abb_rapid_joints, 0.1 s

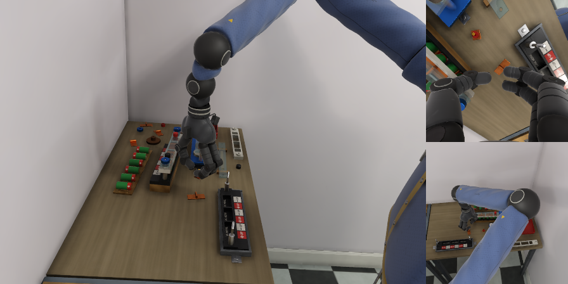R joints 118 19 -122 112 -61 16 14, 690 -30 82, 0 -1 -100, -97 25 0, 20, tips 0 -22 159, 15 21 160, -15 21 160. Torso joints 591. Base. Camera 265 726 611, 40 -80 -45, -87 -48 8
MoveAbsJ [118.0,19.2,-122.4,111.7,-60.6,16.4,13.5], vmax, fine, tool0;
g_MoveTo 20.4;
Set_thumb [0.0,-22.0,158.9];
Set_index [15.2,20.7,160.2];
Set_middle [-15.2,21.0,160.2];
Set_torso [591.4];
Set_base [0.0,0.0,0.0];

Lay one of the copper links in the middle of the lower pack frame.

MoveAbsJ [117.9,18.8,-122.0,112.0,-60.7,16.3,14.3], vmax, fine, tool0;
g_MoveTo 20.3;
Set_index [15.2,20.6,160.6];
Set_middle [-15.2,20.8,160.1];
